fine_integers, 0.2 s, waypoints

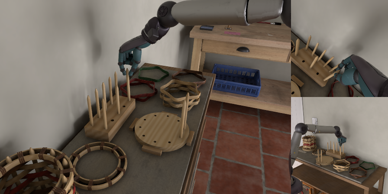R 714 -48 172, 7 1 -100, 99 16 7, 0, tips 21 42 124, 21 63 126, 6 35 74, -9 33 67, -20 34 60. Base. Camera 390 637 525, 31 -80 -52, -93 -36 1
71424,-4777,17155,20126,23548,816,0,2075,4195,12412,2136,6266,12602,563,3486,7418,-930,3269,6726,-1992,3408,6046,0,0,0

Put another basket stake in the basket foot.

69690,-4608,20279,20115,23548,815,45,2142,4741,12217,2148,5867,12478,563,3485,7407,-948,3267,6741,-1935,3418,6030,7,-4,2
